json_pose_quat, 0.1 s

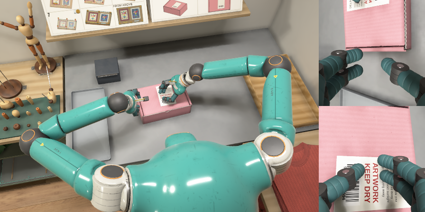R 496 -16 884, 19 54 -82, 96 7 27, 17, tips 0 -18 146, 12 15 147, -12 17 148. L 431 119 957, 48 -30 -83, -86 2 -51, 22, tips 0 20 145, 12 -19 146, -12 -19 146. Base. Camera -192 150 1944, 51 -11 -85, -20 -98 1
{"right": {"position": [0.496, -0.016, 0.884], "rotation": [0.112, -0.623, -0.721, -0.281], "gripper": 0.017, "thumb": [0.000, -0.018, 0.146], "index": [0.012, 0.015, 0.147], "middle": [-0.012, 0.017, 0.148]}, "left": {"position": [0.431, 0.119, 0.957], "rotation": [0.080, -0.640, 0.710, -0.284], "gripper": 0.022, "thumb": [0.000, 0.020, 0.145], "index": [0.012, -0.019, 0.146], "middle": [-0.012, -0.019, 0.146]}, "base": [0.000, 0.000, 0.000]}

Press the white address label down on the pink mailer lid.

{"right": {"position": [0.521, -0.013, 0.879], "rotation": [0.115, -0.625, -0.721, -0.278], "gripper": 0.015, "thumb": [0.000, -0.016, 0.146], "index": [0.012, 0.016, 0.147], "middle": [-0.012, 0.015, 0.147]}, "left": {"position": [0.431, 0.119, 0.955], "rotation": [0.079, -0.640, 0.710, -0.283]}}
